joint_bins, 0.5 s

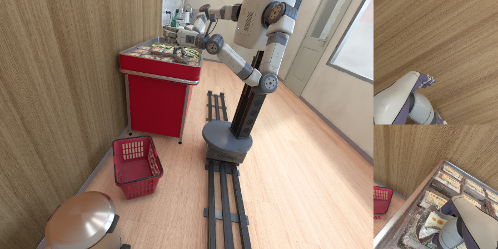R joints 82 69 -117 126 23 -58 108, 464 -280 803, 6 17 -98, 94 -33 0, 8, tips 13 25 123, 21 48 125, 4 48 123, -12 63 120, -27 82 109. L joints 12 27 -10 116 59 -30 77, 579 123 1047, 30 -94 14, -95 -29 10, 96, tips 15 12 123, 21 -106 124, 4 -106 125, -13 -107 122, -28 -104 102. Torso joints 665. Base. Camera 769 1073 1124, -27 -79 -55, -96 24 13

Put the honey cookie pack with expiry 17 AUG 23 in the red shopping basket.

123 126 128 125 123 130 132 0 128 128 128 128 128 128 128 128 128 128 128 128 128 128 128 128 128 128 128 128 128 128 255 128 128 128 128 128 128 128 128 128 128 128 128 128 128 128 128 128 128 128
